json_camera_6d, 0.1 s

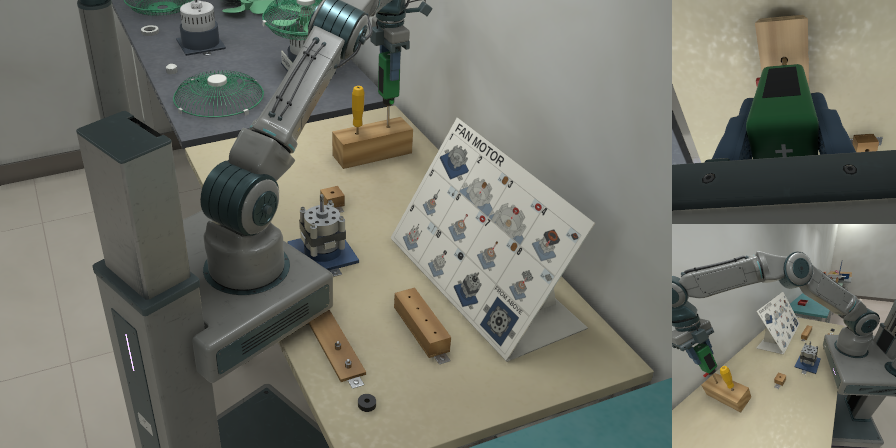R 129 -368 2010, 2 81 58, 39 53 -75, 42. Base. Camera 1112, -1 -81 -59
{"arm": {"position": [0.129, -0.368, 2.010], "rotation": [0.920, -0.242, 0.308, 0.392, 0.530, -0.752], "gripper": 0.042}, "base": [0.000, 0.000, 0.000]}

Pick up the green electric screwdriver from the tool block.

{"arm": {"position": [0.127, -0.398, 1.981], "rotation": [0.920, -0.244, 0.308, 0.392, 0.531, -0.751], "gripper": 0.032}, "base": [0.000, 0.000, 0.000]}
